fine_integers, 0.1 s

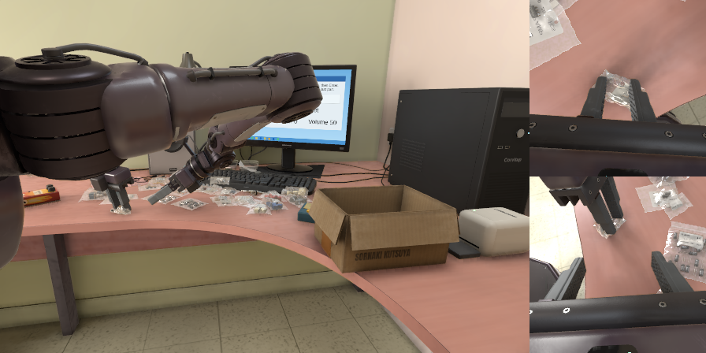R 566 -176 55, 11 81 -57, 99 -14 0, 80. L 575 -67 16, 21 -12 -97, -52 -86 0, 27. Camera -236 -384 321, 96 -10 -26, -10 -99 1
56627,-17645,5476,-17737,-15435,-9238,7984,57501,-6706,1593,29452,-8210,3620,2706

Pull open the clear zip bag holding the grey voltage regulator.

56651,-17655,5450,-17742,-15428,-9237,7984,57583,-6544,1310,30225,-5782,3693,2719
